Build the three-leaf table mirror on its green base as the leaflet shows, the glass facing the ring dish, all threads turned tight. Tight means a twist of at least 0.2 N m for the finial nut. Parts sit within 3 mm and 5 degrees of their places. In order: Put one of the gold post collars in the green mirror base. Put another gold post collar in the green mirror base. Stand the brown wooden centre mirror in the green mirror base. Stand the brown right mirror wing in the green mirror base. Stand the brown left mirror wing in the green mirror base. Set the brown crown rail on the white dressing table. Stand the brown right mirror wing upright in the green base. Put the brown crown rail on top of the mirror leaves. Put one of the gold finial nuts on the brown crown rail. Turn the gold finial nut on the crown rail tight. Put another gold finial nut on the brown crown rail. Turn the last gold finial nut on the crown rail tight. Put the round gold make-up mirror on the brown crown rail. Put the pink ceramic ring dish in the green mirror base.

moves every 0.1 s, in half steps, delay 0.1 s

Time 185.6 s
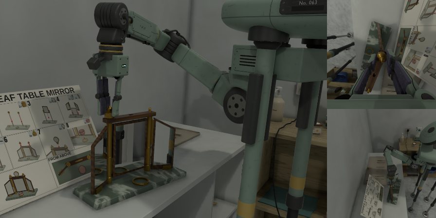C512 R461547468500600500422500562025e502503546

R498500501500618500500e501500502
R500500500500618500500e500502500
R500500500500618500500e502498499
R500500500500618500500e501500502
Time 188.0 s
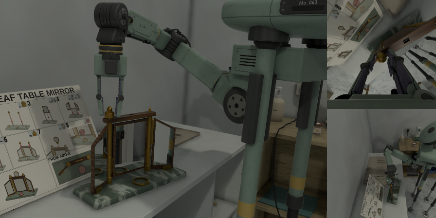C512 R461547468500600500593500538033e501505546

R500500500500384500500
R500500500500386500500e487520498
R500502500500384500500
R500500500501384502500e497504499
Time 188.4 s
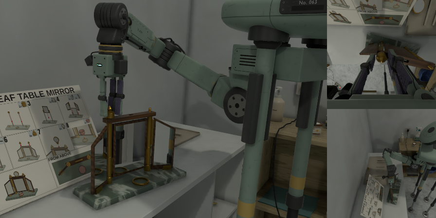C512 R461547468500600500535500594033e498512546

R500502500501382502500e499500498
R500500500501382502500e504492500
R500500500500384500500e503496501
R500500500500384500500e499500498
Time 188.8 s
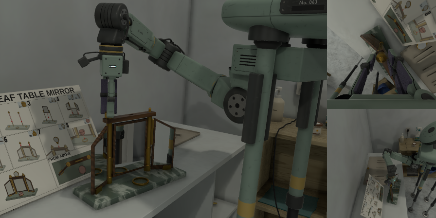C512 R461547468499600500455500589033e498512547

R500500500502382499500e496502497
R500500500500384500500e497506499
R500500500500384500500e503494501
R500500500500384500500e501500502
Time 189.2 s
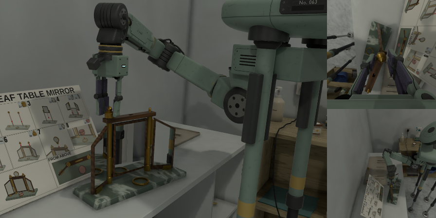C512 R461547468500600500404500527033e498512546

R500500500501382502500e502496499
R500500500500384500500e497506499
R500500500500386500500e500500500
R500500500500382500500e502496499
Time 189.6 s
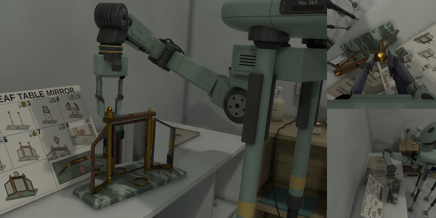C512 R461547468500600499415500447033e498512546

R500500500501382502500e500498500
R500500500501382502500e502494499
R500500500500384500500e497504499
R501500502502382499500e499500498
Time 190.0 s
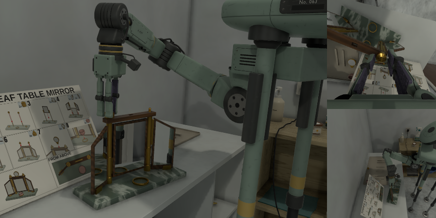C512 R461547468500600500483500402033e498512547

R500500500500382500500e497504499
R500500500501390502483e503496501
R500500500500430500500
R500500500500474500500e502494499
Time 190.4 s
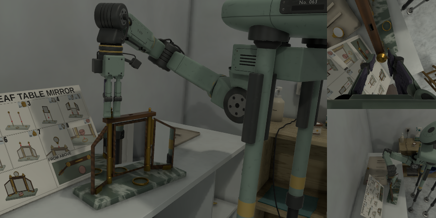C512 R461547468500600500551500414028e498512546

R500500500500496500500
hold
hold
R500500500500508500500
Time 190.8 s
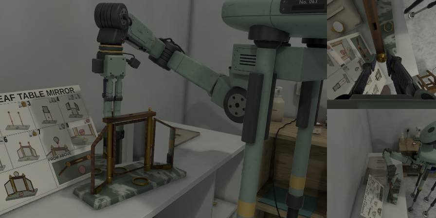C512 R461547468500600499553500415025e498511547

R500500500500546500500
R500502500500588500500
R500504500500612500500
R500504500500616500500e515474498
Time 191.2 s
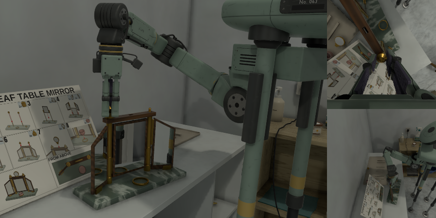C512 R461547468500600500503500400025e502505547

R500506500500614500500e506490499
R500506500499614498500e500500500
R500508500499618498500e498504501
R500508500499618498500e500500500
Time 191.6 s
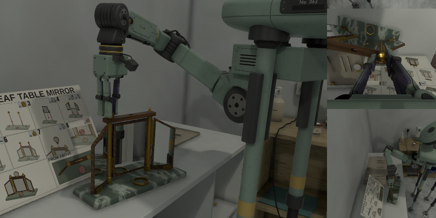C512 R461547468499600500429499430025e502504547

R500508500500616500500e497506499
R500508500500616500500e500502500
R498508501499616498500e497504499
R498508501499616498500e496506502
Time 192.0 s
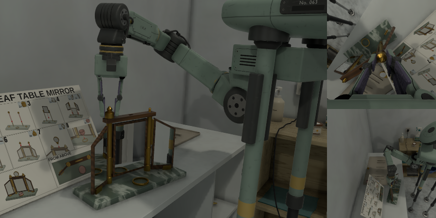C512 R462547468499600500400499506025e503503547

R498508501499616498500e498502501
R498508501499616498500e498506501
R498508501499616498500e501504502
R498508501499614498500e499506503
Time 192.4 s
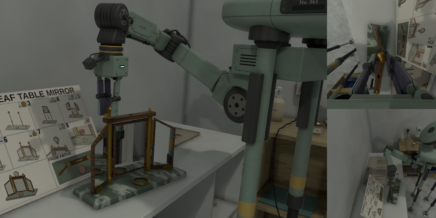C512 R461547468500600500437500578025e503503546

R498508501499614498500e497506504
R498508501498618501500e499504503
R498508501498618501500e500506504
R498508501498618501500e501502502
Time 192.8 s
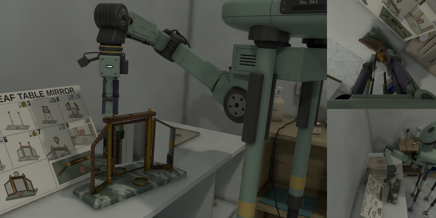C512 R461547468499600500515500599025e502503546

R498508501499614498500e499504503
R498508501499614498500e497508504
R498508501500614500500e501502502
R500508500500616500500e499506503
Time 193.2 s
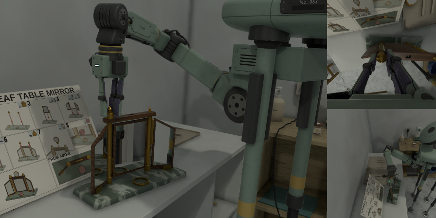C512 R461547468500600500583500556025e503503546

R500508500500614500500e505494502
R500508500500608500500e516476500
R500508500500572500500
R500508500500528500500
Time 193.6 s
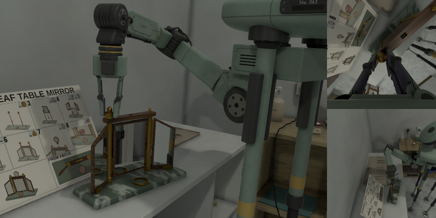C512 R461547468500600500599500489024e505500546

hold
hold
R501506502500498500510
R501506502500498500508
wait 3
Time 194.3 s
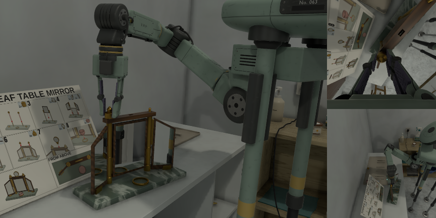C512 R461547468499600499599501486024e505499546

hold
hold
hold
R499500498500492500500
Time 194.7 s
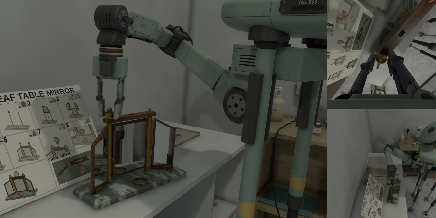C512 R462548468500600500599500487033e505500546

R499496498500454500500
R500494500500412500500
R500494500500388500500e470550503
R500498500501384502500
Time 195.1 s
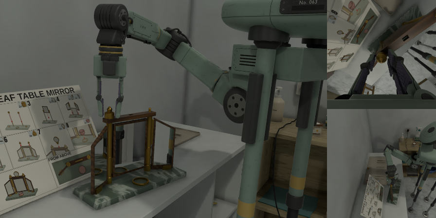C512 R461547468500600499596500527033e501506547

R500500500501382502500
R500502500502384499500e485524497
R500502500502384499500e493508495
R500500500500386500500e502496499
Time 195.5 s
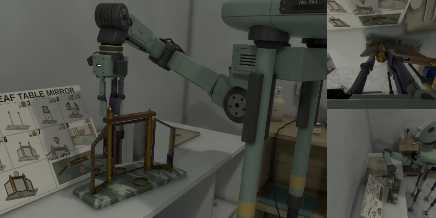C512 R461547468500600500544500590033e498512546

R500500500500384500500
R500500500501384502500e497504499
R500502500501382502500e502496499
R500500500500382500500e503496501
